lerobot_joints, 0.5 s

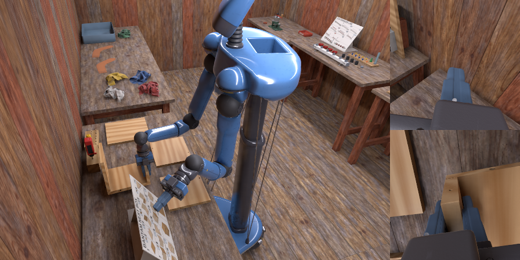R joints -27 18 79 13 -95 -76, 482 43 106, -7 21 -97, 97 24 -1, 22. L joints 49 -4 142 3 -64 -2, 398 559 442, 67 69 -27, 72 -70 0, 0. Torso joints 751. Base. Camera 343 1250 1300, -9 -80 -60, -99 10 2
{"right_j1.pos": -26.9, "right_j2.pos": 17.9, "right_j3.pos": 79.2, "right_j4.pos": 12.7, "right_j5.pos": -94.8, "right_j6.pos": -75.6, "right_grip.pos": 23, "left_j1.pos": 48.6, "left_j2.pos": -3.8, "left_j3.pos": 141.8, "left_j4.pos": 3.1, "left_j5.pos": -63.6, "left_j6.pos": -2.2, "left_grip.pos": 0, "t1.pos": 751.4, "forward.pos": 0.0, "left.pos": 0.0, "turn_left.pos": 0.0}

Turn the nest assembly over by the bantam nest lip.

{"right_j1.pos": -21.4, "right_j2.pos": 15.8, "right_j3.pos": 88.5, "right_j4.pos": 35.1, "right_j5.pos": -97.4, "right_j6.pos": -75.4, "right_grip.pos": 0, "left_j1.pos": 48.7, "left_j2.pos": -3.9, "left_j3.pos": 141.9, "left_j4.pos": 3.2, "left_j5.pos": -63.5, "left_j6.pos": -2.2, "left_grip.pos": 0, "t1.pos": 751.7, "forward.pos": 0.0, "left.pos": 0.1, "turn_left.pos": 0.0}
